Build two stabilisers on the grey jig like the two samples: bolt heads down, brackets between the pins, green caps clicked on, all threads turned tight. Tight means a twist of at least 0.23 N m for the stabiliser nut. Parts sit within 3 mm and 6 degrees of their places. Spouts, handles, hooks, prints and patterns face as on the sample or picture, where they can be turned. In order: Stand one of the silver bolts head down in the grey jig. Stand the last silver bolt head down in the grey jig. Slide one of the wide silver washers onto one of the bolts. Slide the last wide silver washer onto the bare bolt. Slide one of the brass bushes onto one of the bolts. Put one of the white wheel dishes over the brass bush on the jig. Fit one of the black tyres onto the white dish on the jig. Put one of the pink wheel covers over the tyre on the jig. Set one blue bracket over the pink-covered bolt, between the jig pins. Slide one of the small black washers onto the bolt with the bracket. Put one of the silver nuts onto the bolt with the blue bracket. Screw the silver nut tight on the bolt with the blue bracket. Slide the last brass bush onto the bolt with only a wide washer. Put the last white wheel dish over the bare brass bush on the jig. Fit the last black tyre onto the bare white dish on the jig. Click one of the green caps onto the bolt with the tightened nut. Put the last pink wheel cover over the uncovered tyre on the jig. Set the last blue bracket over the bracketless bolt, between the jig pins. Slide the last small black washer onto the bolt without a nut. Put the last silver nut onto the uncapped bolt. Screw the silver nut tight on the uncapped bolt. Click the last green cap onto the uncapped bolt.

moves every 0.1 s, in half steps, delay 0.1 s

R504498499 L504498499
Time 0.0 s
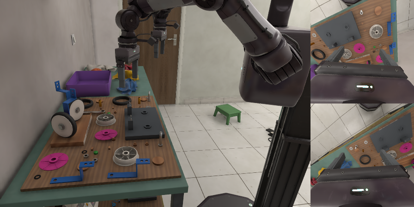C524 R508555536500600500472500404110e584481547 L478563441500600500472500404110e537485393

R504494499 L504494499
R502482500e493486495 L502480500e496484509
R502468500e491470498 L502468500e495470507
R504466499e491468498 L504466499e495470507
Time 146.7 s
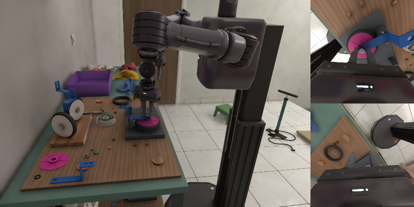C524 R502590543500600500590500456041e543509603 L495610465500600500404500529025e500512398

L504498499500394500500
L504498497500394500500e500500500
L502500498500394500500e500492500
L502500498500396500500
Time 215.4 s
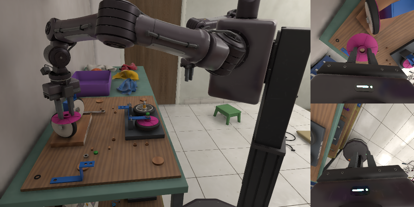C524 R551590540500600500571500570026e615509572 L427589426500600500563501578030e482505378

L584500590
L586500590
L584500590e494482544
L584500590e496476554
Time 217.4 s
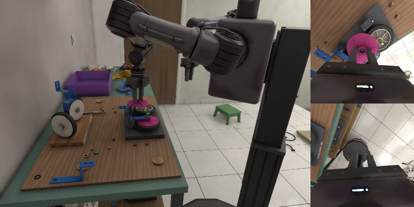C524 R551590540500600500571500570026e615509572 L483602486500600500563500578030e480506417

hold
L499498496
L499498494
hold
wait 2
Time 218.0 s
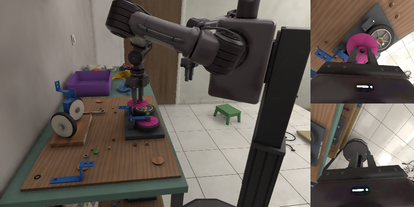C524 R551590540500600500571500570026e615509572 L482602486500600500563500578030e480506416

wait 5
L502500502
L506500509
L515498526
L522498543e513500548
L527500556e519500559
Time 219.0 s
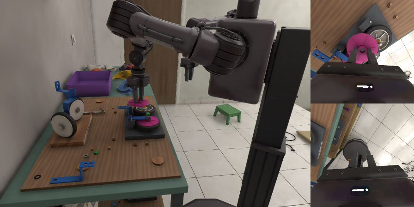C524 R551590540500600500571500570026e615509572 L485602490500600500563500578030e481506423

L527502558
L522514543
L512528522
L505534507
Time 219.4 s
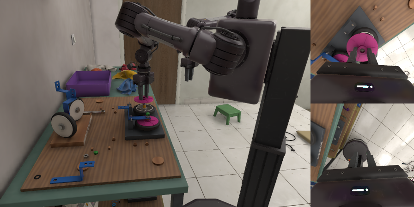C524 R551590540500600500571500570026e615509572 L490605502500600500563500578030e485509433

L502530498
L501524496
L502518498
L502510498
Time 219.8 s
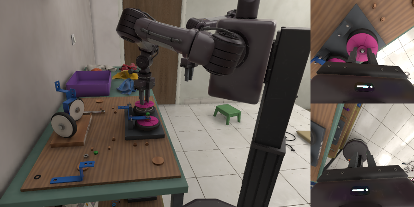C524 R551590540500600500571500571026e615509572 L490611502500600500563500578030e484512434

L501510496
L501510496500500500500
hold
hold
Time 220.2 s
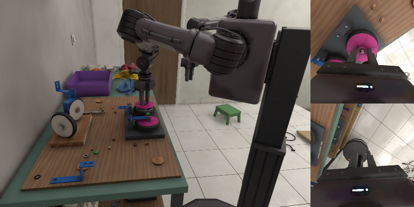C524 R551590540500600500571500570026e614509572 L490611503500600501563500578030e484512434

hold
L501502494
L501496494
L501496496
